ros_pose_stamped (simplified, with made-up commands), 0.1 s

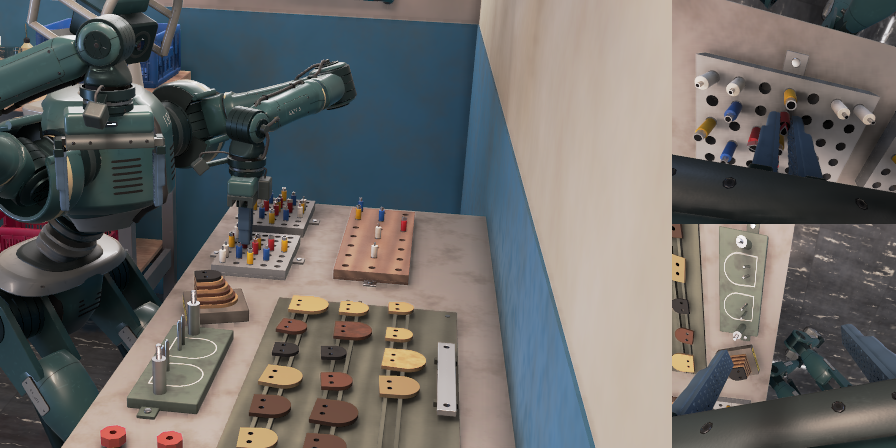R 397 -398 247, 0 0 -100, -71 -71 0, 110. L 317 39 44, -1 0 -100, -38 92 1, 10. Base. Camera 1211 -1290 640, -44 83 -33, 88 48 4
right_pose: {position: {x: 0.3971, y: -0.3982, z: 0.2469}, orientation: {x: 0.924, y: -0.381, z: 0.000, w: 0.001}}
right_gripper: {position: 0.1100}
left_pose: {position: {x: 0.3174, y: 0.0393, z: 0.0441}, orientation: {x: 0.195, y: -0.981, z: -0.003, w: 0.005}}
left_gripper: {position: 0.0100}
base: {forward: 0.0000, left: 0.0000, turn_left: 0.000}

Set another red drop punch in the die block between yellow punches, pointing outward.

right_pose: {position: {x: 0.3971, y: -0.3982, z: 0.2470}, orientation: {x: 0.924, y: -0.382, z: 0.000, w: 0.001}}
left_gripper: {position: 0.0240}
base: {forward: -0.0002, left: 0.0001, turn_left: 0.000}
